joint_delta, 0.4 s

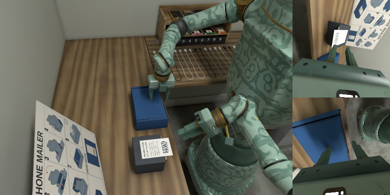R joints 64 29 -75 100 98 -113 16, 450 -120 74, 2 -2 -100, -100 4 -2, 65. L joints 51 46 -84 138 28 -108 29, 428 146 145, 82 -5 -57, 57 -3 82, 28. Torso joints 348. Base. Camera 658 535 766, -15 -68 -71, -98 19 3

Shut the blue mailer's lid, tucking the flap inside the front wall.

R539507501503541494621494 L430469369333073578641496 T501 B500500500
